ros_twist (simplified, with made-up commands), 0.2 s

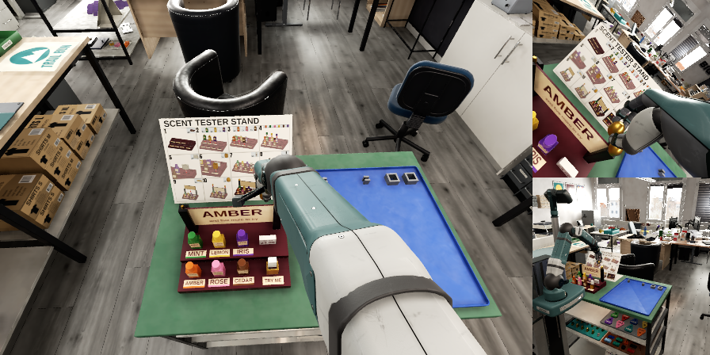R -41 607 241, 0 0 -100, -14 99 0, 15, tips 14 31 124, 25 62 125, 5 61 125. Base. Head 87 53. Camera -55 248 776, 3 61 -80, 100 -5 0

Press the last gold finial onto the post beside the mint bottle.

twist: {linear: {x: 0.000, y: 0.000, z: 0.000}, angular: {x: 0.00, y: 0.00, z: 0.00}}
gripper: {position: 0.001}
thumb: {thumb_x: 0.000, thumb_y: 0.000, thumb_z: 0.000}
index: {index_x: 0.000, index_y: 0.000, index_z: 0.000}
middle: {middle_x: 0.000, middle_y: 0.000, middle_z: 0.000}
cmd_vel: {linear: {x: -0.265, y: 0.000}, angular: {z: 0.00}}
head: {pan: 0.00, tilt: 0.00}
